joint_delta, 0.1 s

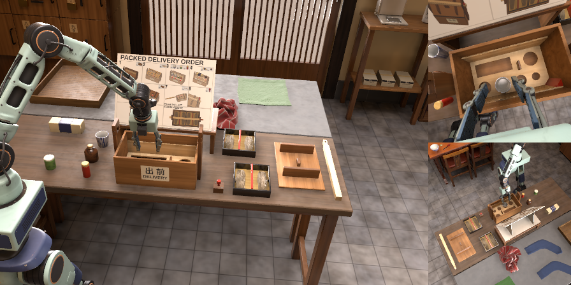R joints 31 36 -23 104 45 39 -86, 437 -366 957, 30 0 -95, 3 -100 1, 65. Torso joints 406. Base. Camera -884 -679 1931, 82 4 -58, 8 -100 5

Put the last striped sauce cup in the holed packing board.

R446478464448411583569515
